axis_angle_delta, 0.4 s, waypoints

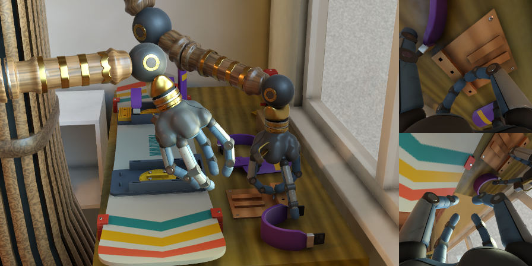R 375 -319 187, 46 -12 -88, 86 -21 47, 51, tips 0 -35 179, 35 0 179, 0 35 179, -35 0 179. L 563 -118 27, 1 0 -100, -98 -19 0, 3, tips 0 11 163, 133 0 168, 0 -12 163, -133 0 168. Base. Camera 264 -1424 743, 7 92 -38, 100 -8 -1

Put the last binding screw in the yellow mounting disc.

right position: 0.0 0.0 0.0; gripper: 5.1; thumb: 0.0 0.0 0.0; index: 0.0 0.0 0.0; middle: 0.0 0.0 0.0; ring: 0.0 0.0 0.0
left position: 0.0 0.0 1.4; gripper: 0.0; thumb: 0.0 -0.1 -0.2; index: -0.2 0.0 0.1; middle: 0.0 0.3 -0.3; ring: 0.0 0.0 0.0
base: 0.0 0.0 0.0
